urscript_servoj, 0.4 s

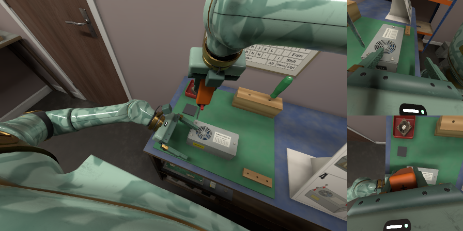R joints 110 8 -89 105 116 -104 112, 436 53 1083, 33 11 -94, 30 -95 -1, 42. L joints 29 51 -54 122 -94 45 -73, 336 49 904, 0 -92 -40, -100 1 -4, 109. Torso joints 322. Base. Camera 137 28 1347, 52 22 -82, 39 -92 0
servoj([1.9272, 0.1474, -1.5447, 1.8260, 2.0245, -1.8122, 1.9560]) # right
rq_move(158) # right
servoj([0.5075, 0.8968, -0.9405, 2.1276, -1.6356, 0.7898, -1.2738]) # left
rq_move(1) # left
set_torso([0.322])
set_base([0.000, 0.000, 0.0000])

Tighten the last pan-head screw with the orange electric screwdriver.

servoj([1.8984, 0.1512, -1.5625, 1.8409, 1.9834, -1.7953, 1.9603]) # right
rq_move(181) # right
servoj([0.5173, 0.8916, -0.9540, 2.1130, -1.6463, 0.8105, -1.2445]) # left
rq_move(2) # left
set_base([0.000, 0.000, 0.0001])
